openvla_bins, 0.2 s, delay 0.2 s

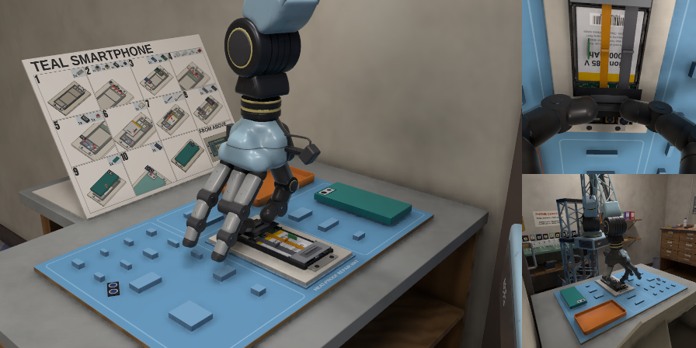R -5 80 906, -3 94 34, -66 24 -71, 20, tips 0 -23 158, 30 114 166, 0 20 160, -30 114 165. Camera 1308, 0 -93 -37

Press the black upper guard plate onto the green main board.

128 128 128 128 128 128 9 128 128 128 128 128 128 128 128 128 128 128 128
